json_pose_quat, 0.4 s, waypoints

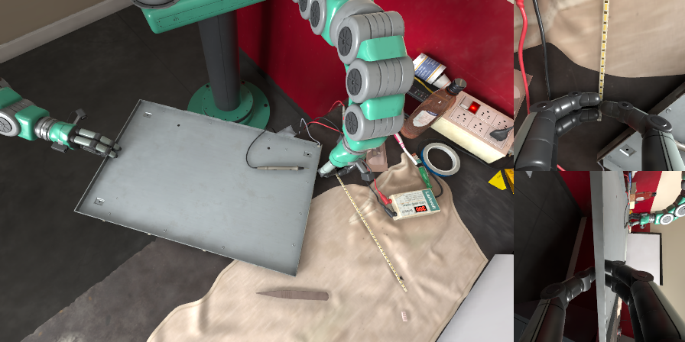R 512 -527 768, 62 70 -34, 22 26 94, 0, tips 0 -10 145, 12 7 146, -12 6 146. L 840 -4 759, 3 -1 -100, -8 -100 1, 0, tips 0 10 129, 12 -7 131, -12 -7 130. Camera 978 -338 1395, -34 20 -92, 46 89 2
{"right": {"position": [0.512, -0.527, 0.768], "rotation": [0.206, 0.286, 0.766, 0.537], "gripper": 0.000, "thumb": [0.000, -0.010, 0.145], "index": [0.012, 0.007, 0.146], "middle": [-0.012, 0.006, 0.146]}, "left": {"position": [0.840, -0.004, 0.759], "rotation": [0.003, 0.999, -0.038, 0.013], "gripper": 0.000, "thumb": [0.000, 0.010, 0.129], "index": [0.012, -0.007, 0.131], "middle": [-0.012, -0.007, 0.130]}}

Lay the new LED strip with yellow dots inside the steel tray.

{"right": {"position": [0.511, -0.528, 0.768], "rotation": [0.206, 0.287, 0.767, 0.535], "thumb": [0.000, 0.005, 0.137], "index": [0.012, 0.000, 0.143], "middle": [-0.012, -0.006, 0.141]}, "left": {"position": [0.839, -0.003, 0.797], "rotation": [0.003, 0.999, -0.038, 0.038], "thumb": [0.000, 0.005, 0.126], "index": [0.012, -0.003, 0.129], "middle": [-0.012, -0.003, 0.128]}}
